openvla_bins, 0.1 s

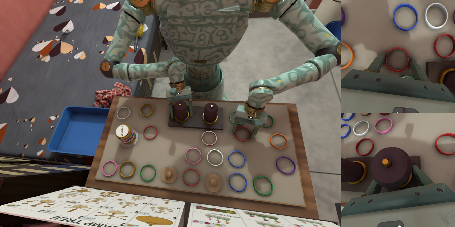R 50 2 842, 15 92 37, -99 14 7, 78. L 309 84 779, -5 78 63, -92 -29 28, 67. Base. Camera 785, -12 -46 -88

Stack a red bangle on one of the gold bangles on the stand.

127 126 124 128 128 128 191 127 126 125 128 128 128 145 128 128 128
